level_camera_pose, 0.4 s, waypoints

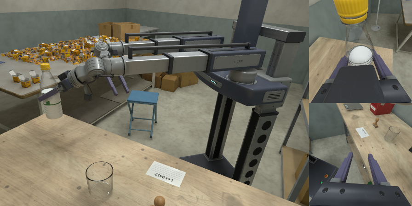R -121 385 849, 48 58 -66, -80 -1 -60, 45. L -397 375 756, -84 53 9, 12 3 99, 60. Camera 568, 3 45 89, 100 -6 0
R470596462548558434420499440045 L401594439416553509512503599060

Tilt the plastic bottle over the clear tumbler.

R463596457552558438416525452045 L422604432431571512528511595052
